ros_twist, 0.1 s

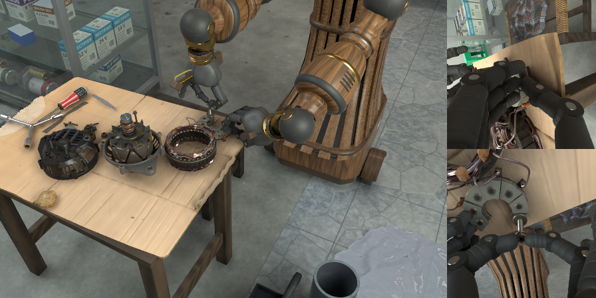R 495 -196 561, -13 0 -99, -28 -96 4, 7, tips 0 -13 128, 23 84 142, 0 11 130, -23 83 142. L 513 -111 526, -29 -79 -54, 20 50 -84, 0, tips 0 7 144, 23 -5 146, 0 -7 147, -23 -7 147. Camera 1271 288 1242, -64 -37 -68, -48 88 -2

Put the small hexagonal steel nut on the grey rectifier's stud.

right_twist: {linear: {x: 0.000, y: 0.000, z: 0.000}, angular: {x: 0.01, y: 0.03, z: -1.14}}
right_gripper: {position: 0.000}
right_thumb: {thumb_x: 0.000, thumb_y: 0.000, thumb_z: 0.000}
right_index: {index_x: 0.000, index_y: 0.000, index_z: 0.000}
right_middle: {middle_x: 0.000, middle_y: 0.000, middle_z: 0.000}
right_ring: {ring_x: 0.000, ring_y: 0.000, ring_z: 0.000}
left_twist: {linear: {x: 0.000, y: 0.000, z: 0.000}, angular: {x: 0.00, y: 0.00, z: 0.00}}
left_gripper: {position: 0.000}
left_thumb: {thumb_x: 0.000, thumb_y: 0.000, thumb_z: 0.000}
left_index: {index_x: 0.000, index_y: 0.000, index_z: 0.000}
left_middle: {middle_x: 0.000, middle_y: 0.000, middle_z: 0.000}
left_ring: {ring_x: 0.000, ring_y: 0.000, ring_z: 0.000}
